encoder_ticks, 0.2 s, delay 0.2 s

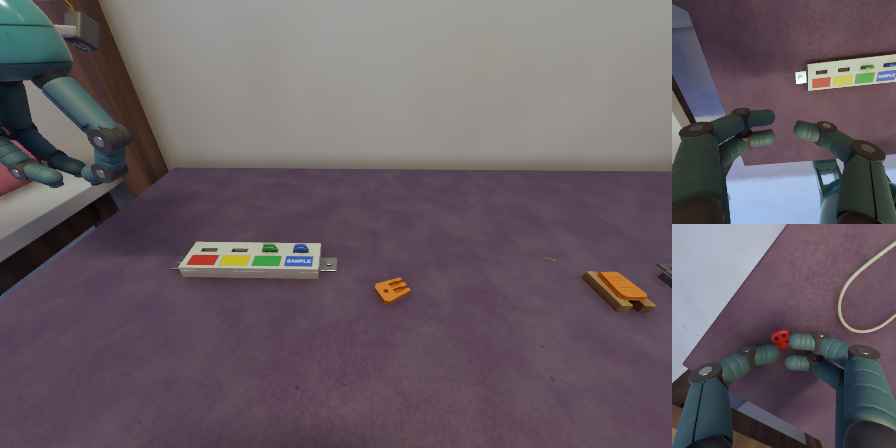R joints 10 104 -48 79 -56 48 106, 252 -670 2, 1 5 -100, 70 72 4, 7, tips 0 -14 130, 12 13 132, -12 8 129. L joints 86 74 -77 115 -87 80 -40, 415 240 131, -1 0 -100, -18 -98 0, 18, tips 0 18 130, 12 -17 131, -12 -17 130. Torso joints 475. Base. Head 0 36. Camera 195 0 242, 81 0 -59, 0 -100 0
2164,3234,1498,2952,1411,2596,3254,7,0,-14,130,12,13,132,-12,8,129,3029,2886,1176,3361,1056,2961,1596,18,0,18,130,12,-17,131,-12,-17,130,475,0,0,2048,2049,2458

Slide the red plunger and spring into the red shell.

2160,3238,1497,2957,1416,2591,3252,0,0,-11,129,12,7,129,-12,8,130,3029,2886,1176,3361,1056,2961,1596,19,0,19,130,12,-17,131,-12,-16,130,475,0,0,2048,2048,2456
